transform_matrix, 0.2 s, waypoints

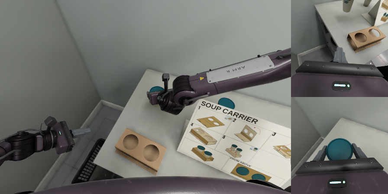R 536 -78 995, 76 12 -64, 16 -99 0, 81. L 357 239 969, 45 -65 -62, -82 -57 0, 0. Base. Camera 129 -1 1510, 59 -3 -80, -4 -100 0
right matrix: 0.632 0.163 0.757 0.536 0.108 -0.987 0.122 -0.078 0.767 0.005 -0.642 0.995; gripper: 0.081
left matrix: 0.349 -0.825 0.445 0.357 -0.509 -0.566 -0.649 0.239 0.787 0.000 -0.617 0.969; gripper: 0.000
base: 0.000 0.000 0.000

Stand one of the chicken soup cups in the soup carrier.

right matrix: 0.597 0.364 0.715 0.494 0.238 -0.931 0.275 -0.046 0.766 0.006 -0.643 0.994; gripper: 0.079
left matrix: 0.349 -0.825 0.445 0.357 -0.510 -0.566 -0.648 0.239 0.787 -0.001 -0.618 0.969; gripper: 0.004
